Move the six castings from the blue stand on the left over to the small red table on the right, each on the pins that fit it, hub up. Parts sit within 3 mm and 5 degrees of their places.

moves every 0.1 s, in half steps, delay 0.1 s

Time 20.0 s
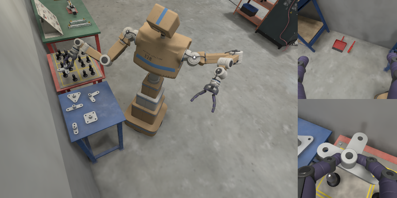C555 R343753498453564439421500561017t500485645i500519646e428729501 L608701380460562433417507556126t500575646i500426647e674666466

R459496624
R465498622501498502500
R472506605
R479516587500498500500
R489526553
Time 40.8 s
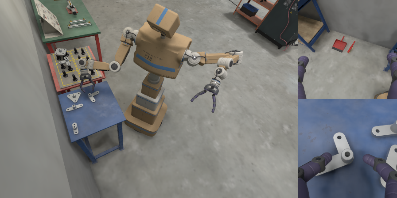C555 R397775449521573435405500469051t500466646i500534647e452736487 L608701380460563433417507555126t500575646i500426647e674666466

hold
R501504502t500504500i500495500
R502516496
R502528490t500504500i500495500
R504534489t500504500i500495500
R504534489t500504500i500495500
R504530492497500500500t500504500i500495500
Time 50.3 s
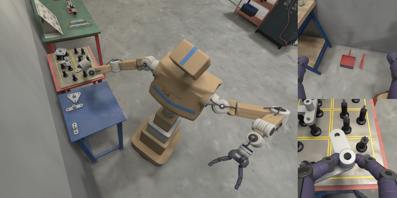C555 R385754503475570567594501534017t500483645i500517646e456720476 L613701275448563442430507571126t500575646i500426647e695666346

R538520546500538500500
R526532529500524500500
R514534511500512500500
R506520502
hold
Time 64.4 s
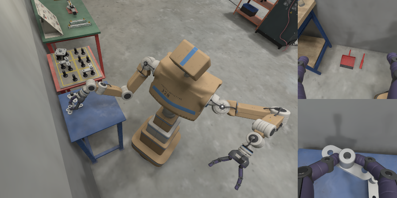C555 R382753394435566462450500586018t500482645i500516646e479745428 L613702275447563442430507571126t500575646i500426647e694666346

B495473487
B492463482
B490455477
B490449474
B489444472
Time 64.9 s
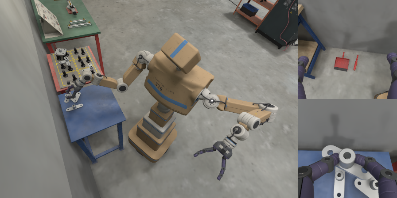C555 R366753425432566467456500590018t500482645i500516646e466745452 L588701290443563446436507576126t500575646i500426647e675666354

B487442471
B488444472
B489447473
B490452475
B491459479
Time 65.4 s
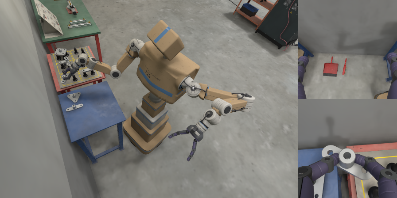C555 R348753471429566474466500594018t500482645i500516646e451745486 L555701313438563452444508583126t500575646i500426647e648666368

B493467484
B496478489
B498490495
hold
R505494498
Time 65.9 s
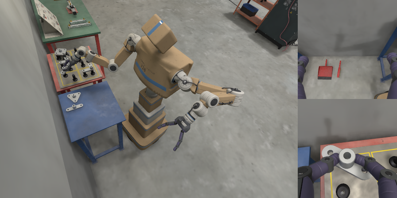C555 R344753486428566477469500595018t500482645i500516646e447745499 L544701321437563455447507584126t500575646i500426647e640666373

R503496504
hold
hold
hold
hold
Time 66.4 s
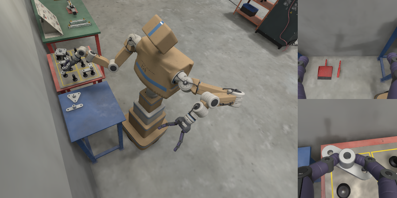C555 R344753486428566477469500595018t500482645i500516646e447745498 L545701321436563455447507584126t500575646i500426647e640666373

R502496519500508500500
R503496539500516500500
R504496560500524500500
R504498576500532500500
R504498594500540500500
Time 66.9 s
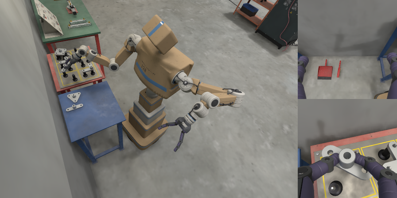C555 R344753498425566490487500599018t500482645i500516646e447747507 L545701321436563455447507585126t500575646i500426647e640666373

R504498603500544500500
R505498606500544500500
R504498607500544500500
R504496609500546500500
R503496606503546499500
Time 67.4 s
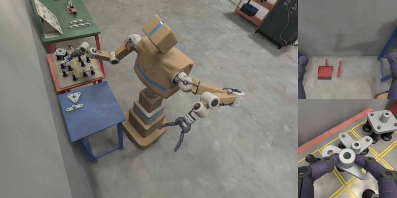C555 R345753528428566521529501596018t500482645i500516646e444744529 L545701321436562455447507585126t500575646i500426647e640666373

R503498606503546499500
R504496607500546500500
R504496607500546500500
R503496606500546500500
R502498604500546500500e470458516
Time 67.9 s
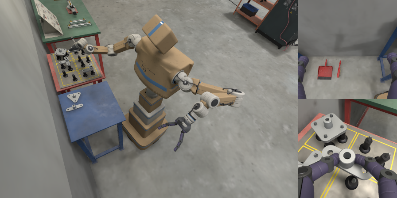C555 R345753558444566550567500574018t500482645i500516646e438734540 L545701321436562455447507585126t500575646i500426647e640666373

R503502602501544498500
R504514591501538498500
R503526571500530500500
R503532539500518500500
R503534513
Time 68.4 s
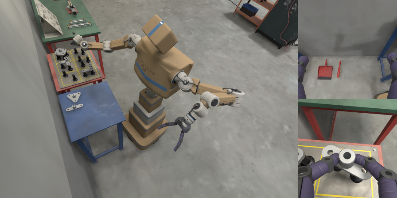C555 R345759581463566566587499549018t500482645i500516646e431726538 L544701322436562455447507584126t500575646i500426647e640666373

R502520501
R503504499502500501500
hold
hold
hold
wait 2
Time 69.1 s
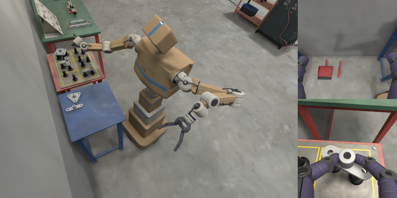C555 R345762581464565566587499549018t500482645i500516646e431727537 L544701322436563455447507584126t500575646i500426647e640666373

R504496497
hold
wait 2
R502498501
R502502501
R503504499
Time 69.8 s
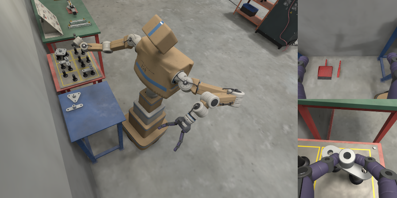C555 R345762581464565566587499549018t500482645i500516646e431727536 L544701322436563455447507584126t500575646i500426647e640666373

R503504499499500502500
R502506501
R502506501
R503506499
R503506499
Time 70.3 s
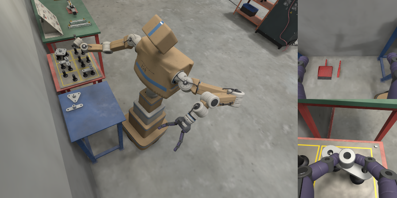C555 R345765581463565566587500549018t500482645i500516646e431728536 L544701322436563455447507584126t500575646i500426647e640666373

R502508501
R502508501
R503506499
R503506499
R503506499
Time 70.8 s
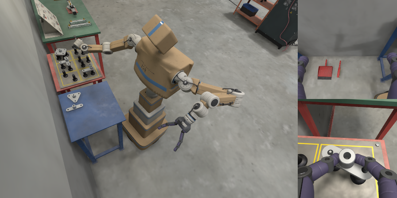C555 R345768581463565566587500549018t500482645i500516646e431728535 L544701322436563455447507584126t500575646i500426647e640666373

R503506499
R503504499
hold
hold
Rt500516494i500476490
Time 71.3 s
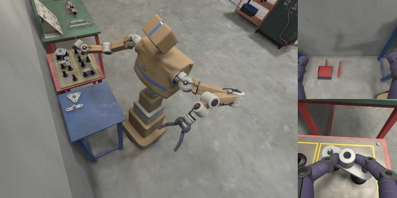C555 R345769581463565566587500549018t500481645i500517646e431728534 L545701321436563455447507584126t500575646i500426647e640666373

Rt500505498i500491497
R504500500t500499500i500501500
R504494500t500497500i500503500
R503474499t500495500i500505500
R504450491500496500500t500485500i500516500
R513446457500484500500t500488501i500516500e521516526
R520458420500472500500i500511500e533528532
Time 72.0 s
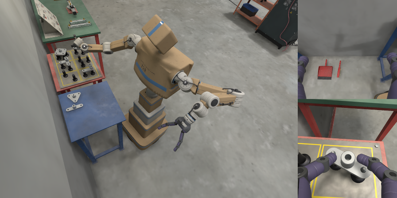C555 R346761576459565564584500554045t500468645i500530646e433730538 L544701322437563455447507584126t500575646i500426647e640666373

R524476394498464499500i500503500e538532528
R527492379499458497500
R527498375501456498500
R528500373499456497500
R529500376499456497500
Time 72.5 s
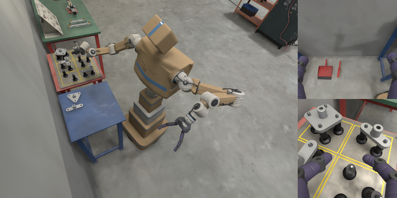C555 R353758543439566544558499581050t500466646i500533646e442737544 L545701321437563455447507584126t500575646i500426647e640666373

R527498375498456499500
R526498372498456499500
R526498372498454499500
R526498372498454499500
R526498372498454499500
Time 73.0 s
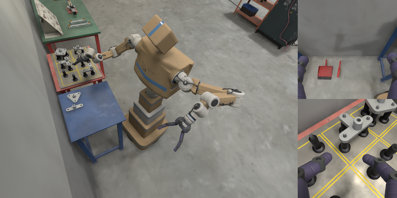C555 R360759508427567515520499598050t500466646i500533646e446743538 L545701321437563455447507584126t500575646i500426647e640666373

R526498377498456499500
R525498374498454499500
R524496376500454500500
R525496374500454500500
R524500376500456500500
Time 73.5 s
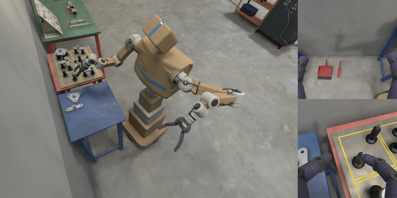C555 R367759472428567484478499597050t500466646i500533646e454752516 L545701321437563455447507584126t500575646i500426647e640666373

R525502378498456499500
R523506377498456499500e545500393
R524510376498456499500e538488401
R522518379497456501500
R521526383499456502500
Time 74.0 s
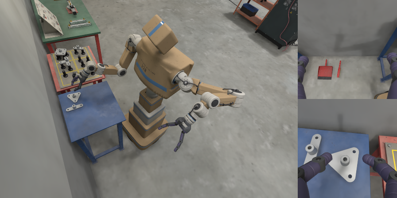C555 R374762437441568456440499580050t500466646i500533646e464751489 L545701321436562455447507584126t500575646i500426647e640666373

R519538400500464500500
R517548417498470499500
R512550450498480499500
R506544479500490500500
R502526496
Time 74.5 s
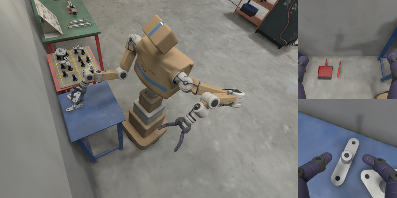C555 R378774417453568444423499563050t500466646i500533646e466746479 L545701321436563455447507584126t500575646i500426647e640666373

R498508504
hold
hold
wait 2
R499498506
R498498508
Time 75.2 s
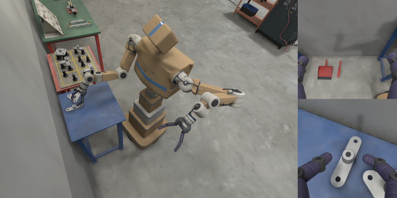C555 R378775417453568444423499563050t500466646i500533646e466746479 L545701321436563455447507584126t500575646i500426647e640666373

hold
hold
R498500504t500501500i500499500
R495510497t500505500i500495500
R492522494498500499500
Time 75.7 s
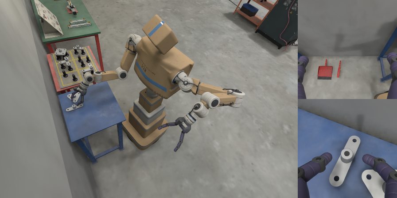C555 R377777417453568444423499563047t500468646i500532646e465746479 L545701321436563455447507584126t500575646i500426647e640666373

R491532491t500505500i500495500
R489536490497500501500t500505500i500495500
R492530494t500505500i500495500
R496520496t500505500i500496500
R498510499t500505500i500496500
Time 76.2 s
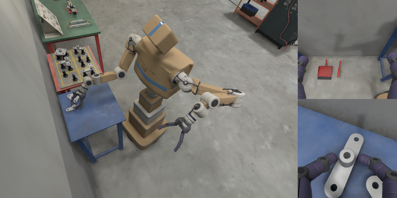C555 R375785414453567443423500563032t500476646i500525646e463745479 L545701321436563455447507584126t500575646i500426647e640666373

R499502502t500505500i500496500
Rt500505500i500496500
Rt500505500i500496500
Rt500499500i500496500
Rt500498500i500499500
Rt500509497i500489496
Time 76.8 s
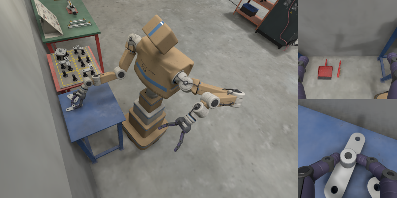C555 R374786414453567443423500563023t500480646i500520647e462744479 L545701321436563455447507584126t500575646i500426647e640666373

Rt500519493i500477490
Rt500524489i500469484
hold
Ri500468484
Rt500521490
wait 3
R502496501
hold
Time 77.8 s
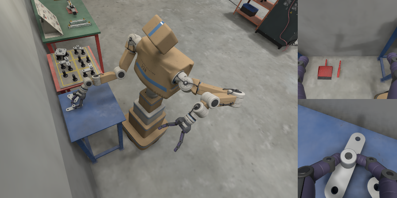C555 R375786414453567443423500563018t500484645i500518646e462745479 L545701321436563455447507584126t500575646i500426647e640666373

hold
hold
R501476503
R500452504
R499426506
R496406512500502500500
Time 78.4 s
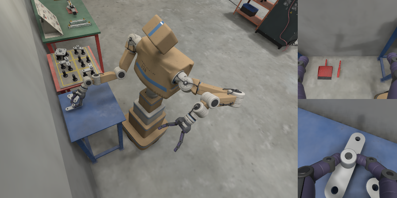C555 R375779414453567443423500563018t500484645i500518646e463744478 L545701321436563455447507584126t500575646i500426647e640666373

R491396527500508500500
R482392549500516500500
R475416577500524500500
R465440601500532500500
R462472613500534500500
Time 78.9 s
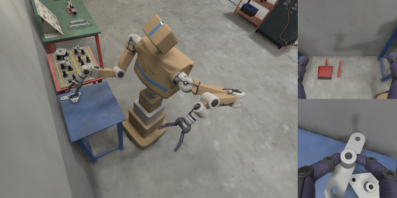C555 R370755427445567450433500574018t500484645i500518646e458744482 L545701321436563455447507585126t500575646i500426647e640666373

R459488618500538500500
R457496622500540500500
R458496620500538500500
R461498619502538501500e467506571
R460498621503538499500e466500572
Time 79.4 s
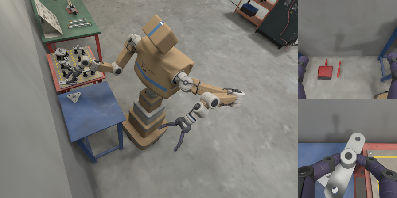C555 R358753459432567471462501592018t500484645i500518646e451748498 L545701321436562455447507585126t500575646i500426647e640666373

R458498620500538500500
R460500612500536500500
R467512597500532500500
R473526580502526501500
R485534548502516501500
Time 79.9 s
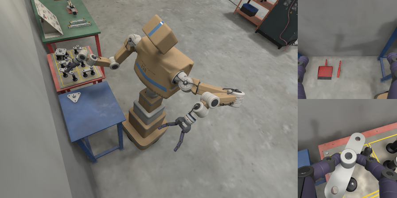C555 R346755488426567495494500600018t500484645i500518646e446746510 L545701321436562455447507585126t500575646i500426647e640666373

R495532520500508500500
R501520507
hold
R502498501
hold
